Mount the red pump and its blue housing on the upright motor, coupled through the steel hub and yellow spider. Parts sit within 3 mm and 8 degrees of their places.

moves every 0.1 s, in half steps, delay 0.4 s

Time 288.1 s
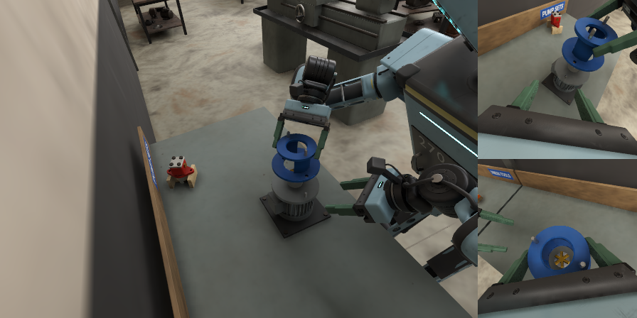C544 R523616375465570438413500549103e549634462 L541623344441564549563500577070e592572245

R500506502
R500516500
R502530500
R502538500
R500536500
R500526500
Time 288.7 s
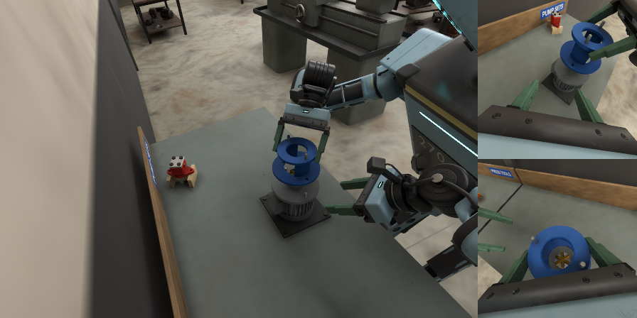C544 R523618375465570437412500548103e550635462 L541623344441564549563500577070e592572245

R500512500
hold
hold
hold
R502500500
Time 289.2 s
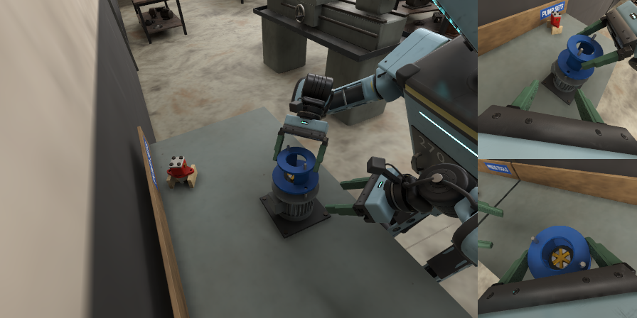C544 R523627374465570437412500548103e554641464 L541623344441564549563500577070e592572245

R502504500
R502510500
R500514500
R500518500
R502520500
R500518500
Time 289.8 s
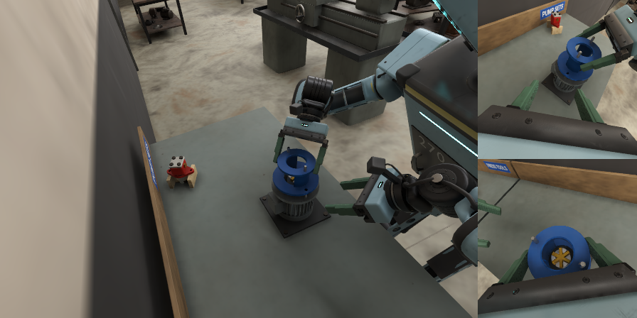C544 R523628374465570437412500548103e555641465 L541623344441564549563500577070e592572245

R500512502
R500504502
hold
hold
R500504500500500500510
